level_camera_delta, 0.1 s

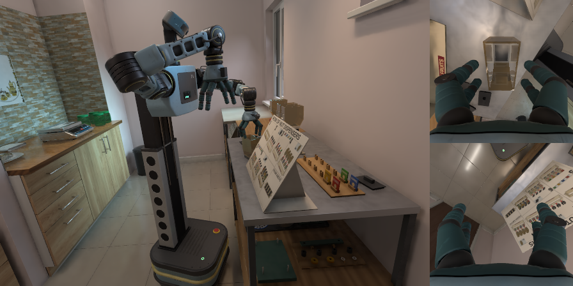R 1 113 826, 0 100 0, 74 0 68, 112, tips 19 -66 131, 19 66 131, -19 66 131, -19 -66 131. L 170 351 1212, 0 100 1, -94 0 -35, 73, tips 19 44 131, 19 -45 131, -19 -45 131, -19 45 131. Base. Camera 494, -3 30 95, 100 9 0

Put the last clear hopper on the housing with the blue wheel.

Rt500500500i500500500m500500500r500500500 L500522501500500500476t500487500i500512500m500512500r500488500 B500500500
